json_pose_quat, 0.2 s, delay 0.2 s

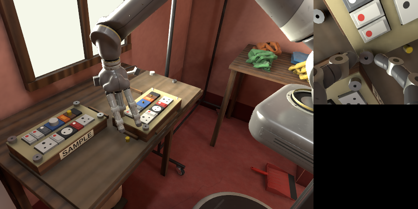R 561 328 93, -5 -4 -100, -98 20 4, 27, tips 0 -26 176, 30 125 157, 0 24 178, -30 124 157. Camera 4 662 566, 59 -57 -57, -66 -75 7
{"arm": {"position": [0.561, 0.328, 0.093], "rotation": [0.031, 0.631, -0.775, 0.002], "gripper": 0.027, "thumb": [0.000, -0.026, 0.176], "index": [0.030, 0.125, 0.157], "middle": [0.000, 0.024, 0.178], "ring": [-0.030, 0.124, 0.157]}}

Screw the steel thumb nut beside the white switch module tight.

{"arm": {"position": [0.560, 0.328, 0.093], "rotation": [0.031, 0.622, -0.782, 0.001], "gripper": 0.017, "thumb": [0.000, -0.021, 0.176], "index": [0.030, 0.124, 0.157], "middle": [0.000, 0.019, 0.178], "ring": [-0.030, 0.124, 0.158]}}
